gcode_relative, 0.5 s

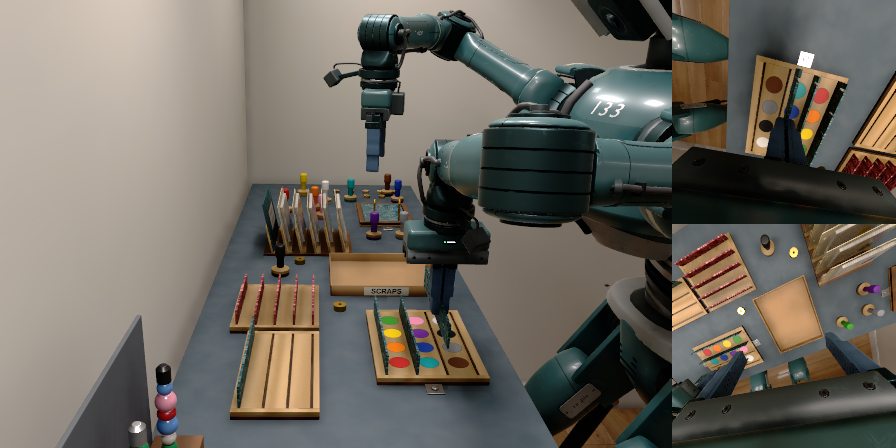R 400 -195 241, -1 -1 -100, -17 -98 1, 110. L 324 74 86, 0 -3 -100, 100 1 0, 2. Base. Camera 495 853 466, -2 -95 -32, -100 2 2

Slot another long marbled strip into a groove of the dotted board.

T2 G91 G1 X-7.1 Y-1.9 Z-26.2 A-0.3 B-0.1 C0.0 S0.1
